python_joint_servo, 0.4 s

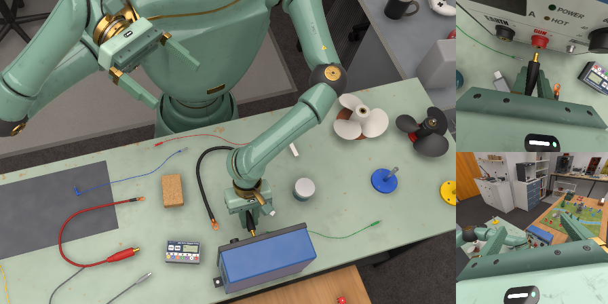R joints 102 65 -24 141 -126 99 9, 391 -206 517, 87 45 -22, 49 -84 21, 110. L joints 92 -5 -96 70 -144 87 46, 568 -98 60, 39 -7 -92, -17 -99 0, 21. Torso joints 267. Camera 809 -335 1129, -37 23 -90, 44 90 5
right.servo_j([1.784, 1.134, -0.416, 2.458, -2.198, 1.719, 0.152])
right.gripper.move(0.110)
left.servo_j([1.601, -0.087, -1.681, 1.227, -2.521, 1.523, 0.803])
left.gripper.move(0.021)
torso.move(0.267)

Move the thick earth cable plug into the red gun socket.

left.servo_j([1.599, -0.105, -1.673, 1.171, -2.512, 1.502, 0.776])
left.gripper.move(0.000)
